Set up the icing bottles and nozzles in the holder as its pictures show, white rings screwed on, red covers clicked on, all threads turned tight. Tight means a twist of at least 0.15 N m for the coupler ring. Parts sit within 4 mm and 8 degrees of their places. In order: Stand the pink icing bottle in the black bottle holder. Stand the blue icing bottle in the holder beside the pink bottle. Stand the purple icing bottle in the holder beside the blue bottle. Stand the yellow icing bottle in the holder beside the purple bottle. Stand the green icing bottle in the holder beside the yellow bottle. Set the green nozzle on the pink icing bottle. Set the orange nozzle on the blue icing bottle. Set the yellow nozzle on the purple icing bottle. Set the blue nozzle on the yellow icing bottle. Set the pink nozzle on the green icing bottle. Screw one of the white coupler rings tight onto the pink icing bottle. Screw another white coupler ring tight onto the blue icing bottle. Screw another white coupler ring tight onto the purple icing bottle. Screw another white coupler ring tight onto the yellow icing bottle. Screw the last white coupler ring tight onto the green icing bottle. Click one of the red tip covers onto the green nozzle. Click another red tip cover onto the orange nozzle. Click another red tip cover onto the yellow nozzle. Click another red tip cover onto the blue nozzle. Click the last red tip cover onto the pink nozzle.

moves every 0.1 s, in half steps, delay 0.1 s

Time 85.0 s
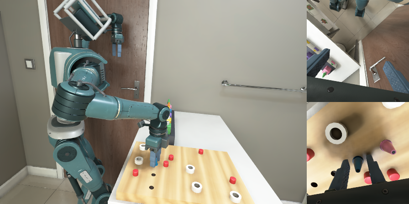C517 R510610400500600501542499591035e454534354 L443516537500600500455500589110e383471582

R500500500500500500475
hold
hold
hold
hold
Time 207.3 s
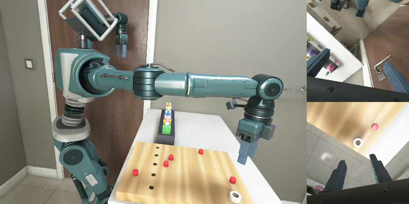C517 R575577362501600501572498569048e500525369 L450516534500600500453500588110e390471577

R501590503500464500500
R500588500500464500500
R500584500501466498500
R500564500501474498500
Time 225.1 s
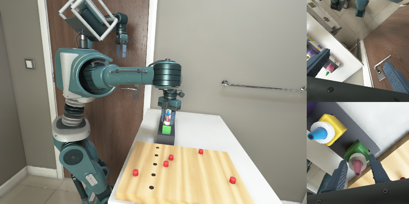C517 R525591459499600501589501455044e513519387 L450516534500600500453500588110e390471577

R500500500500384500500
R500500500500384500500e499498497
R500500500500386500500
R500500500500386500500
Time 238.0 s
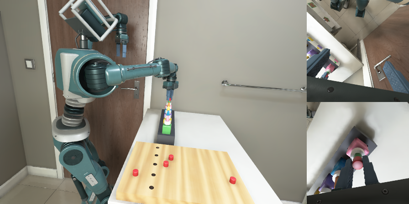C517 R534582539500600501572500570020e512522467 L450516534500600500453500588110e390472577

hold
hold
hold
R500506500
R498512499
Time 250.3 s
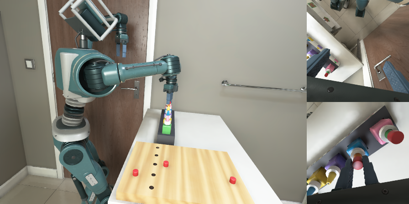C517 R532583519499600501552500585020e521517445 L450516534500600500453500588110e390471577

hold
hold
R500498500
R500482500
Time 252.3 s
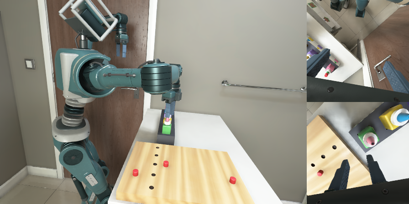C517 R525577445500600502552499586036e505520375 L450516534500600500453500588110e390472577

R488520384
R489524386
R488528388
R489540391
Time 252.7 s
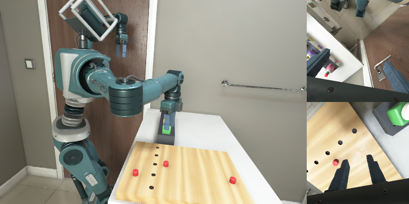C517 R523583418500600502552498586036e480534355 L450516534500600500453500588110e390472577

R489554398
R491574417e425530480
R493584438e449522490
R497572467e475510496
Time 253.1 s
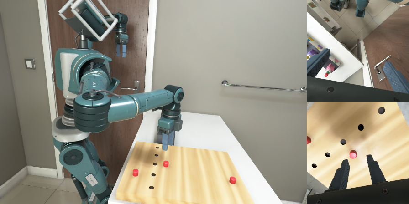C517 R521595402500600502552498586036e466540351 L450516533500600500453500588110e390471577

R498552486
R501526498
hold
hold
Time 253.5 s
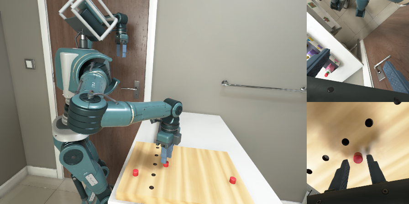C517 R521604399500600502552498586036e463541350 L450516534500600500453500588110e390471577

hold
R500512500
R501524498
R501528498
R500522500
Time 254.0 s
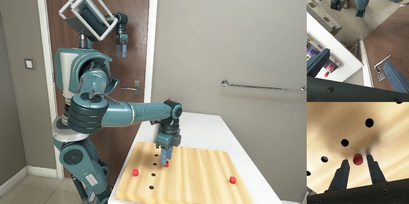C517 R521608399500600502552499585036e464540350 L450516534500600500453500588110e390471577

R500514500
hold
hold
R500500500500500500473
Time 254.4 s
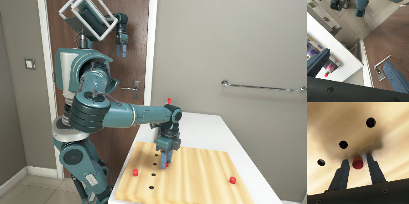C517 R521610399500600502552498585036e465540351 L450516534500600500453500588110e390471577

hold
hold
hold
hold
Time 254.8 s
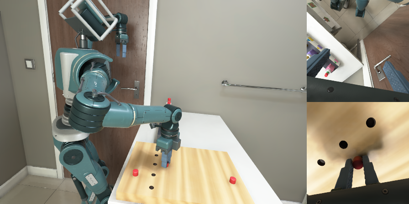C517 R521610399500600502552498585020e465540351 L450516534500600500453500588110e390471577

hold
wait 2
R500484500
R501464503
R502438514e498506499
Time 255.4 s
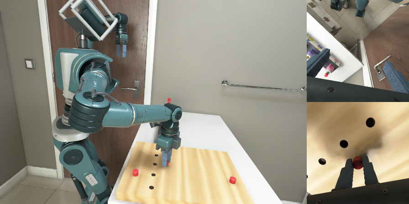C517 R521608399500600502552498585020e464540350 L450516534500600500453500588110e390471577

R503416529e513504502
R506412550e540494509
R506422571
R509436588
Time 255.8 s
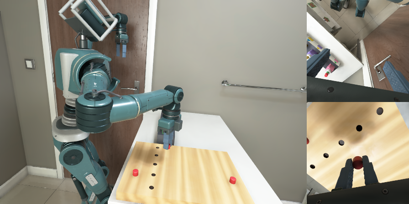C517 R522591407500600502552498586020e467540351 L450516534500600500453500588110e390471577

R509452597
R511464602
R511472607
R511476609
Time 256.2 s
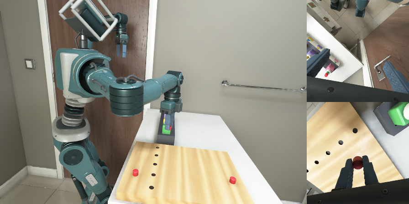C517 R524581430500600501552500586020e491529362 L450516534500600500453500588110e390471577

R510478608e583444574
R511478607
R511476607
R510478608
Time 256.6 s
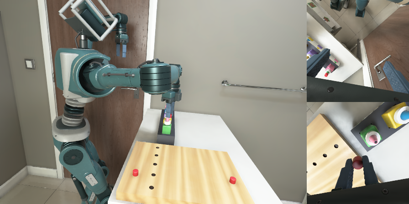C517 R525576450499600501552500585020e504520374 L450516534500600500453500588110e390471577

R510476608
R510476608
R510478608e535468599
R510486608
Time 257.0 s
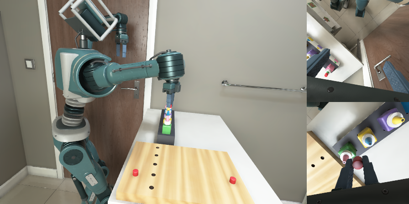C517 R527571475499600500552500585020e518511401 L450516534500600500453500588110e390471577

R511494607
R508514598
R506532584
R504540554
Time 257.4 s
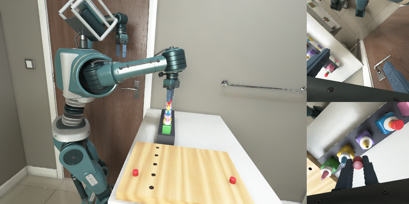C517 R529573496499600500552500585020e522511421 L450516534500600500453500588110e390471577

R504536522
R503522504
hold
hold
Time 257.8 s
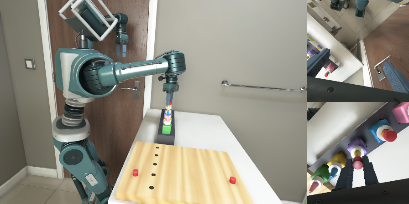C517 R529578499499600501552500585020e522513425 L450516534500600500453500588110e390471577

hold
R499508497
R499518497
R499524497
R500522500
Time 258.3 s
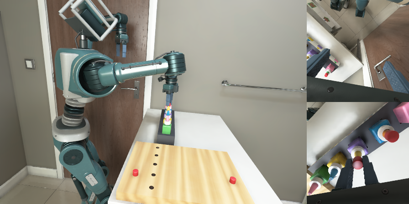C517 R529581499499600501552500585020e523514424 L450516534500600500453500588110e390471577

R500518500
R500518500
R501522498e501504503
R501528498e501504503
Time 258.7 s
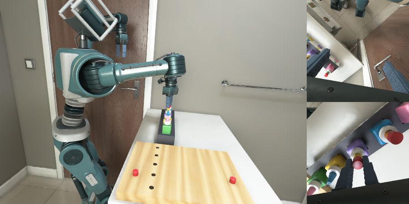C517 R529583499500600501552499585020e523515425 L450516533500600500453500588110e390471577

R501530498
R501532498
R501532498
R501530498
R501524498
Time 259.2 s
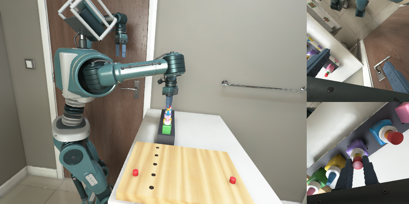C517 R529583499500600502552499585020e523514425 L450516533500600500453500588110e390471577

R501514498
R501506498
R501496498
R501492498
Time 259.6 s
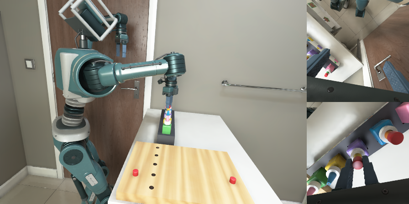C517 R529583499499600501552499585020e523514425 L450516534500600500453500588110e390471577

R500488500
hold
R500494500
hold
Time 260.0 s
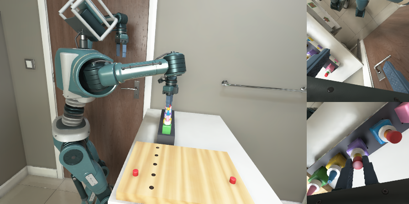C517 R529582499499600501552499585020e523514424 L450516534500600500453500588110e390471577

hold
R500504500
R500510500
hold
hold
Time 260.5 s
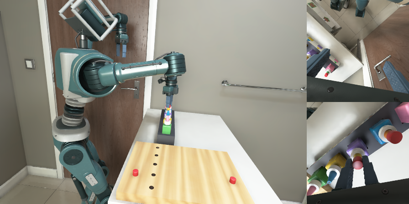C517 R529583499499600501552499585020e523514425 L450516534500600500453500588110e390471577

hold
R498500499500500500513
hold
hold
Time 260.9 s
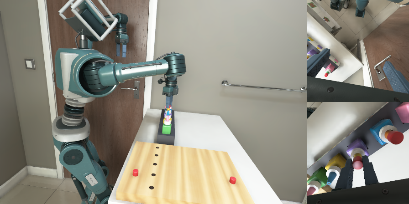C517 R529583499499600501552499585029e523514425 L450516534500600500453500588110e390471577

hold
R500498500
R500484500
R500466496
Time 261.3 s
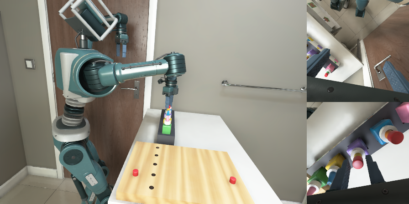C517 R529582499499600501552499585033e523514424 L450516534500600500453500588110e390471577

R492454471
R484454443
R477470414
R473492399500500500500
